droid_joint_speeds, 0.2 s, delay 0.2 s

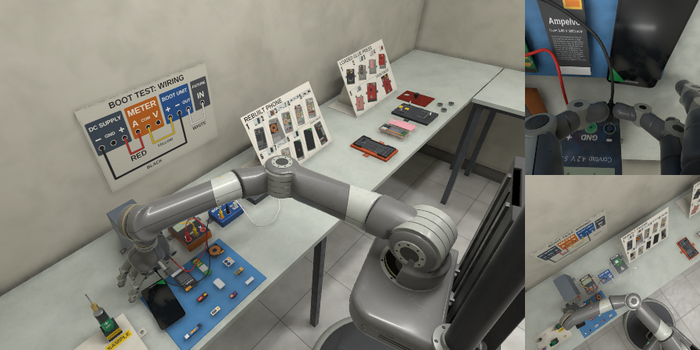R joints 12 90 94 76 110 -110 -157, 724 276 870, 25 -6 -97, 25 97 0, 4, tips 0 -16 158, 30 93 177, 0 11 161, -30 93 177. Torso joints 722. Base. Camera 84 592 1721, 43 -64 -63, -85 -52 -6

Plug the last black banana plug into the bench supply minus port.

[-0.02, 0.05, 0.07, -0.10, -0.05, -0.05, -0.07, 1.00, 0.000, 0.000, 0.000, 0.000, 0.000, 0.000, 0.000, 0.000, 0.000, 0.000, 0.000, 0.000, -0.004, 0.000, 0.000, 0.00]
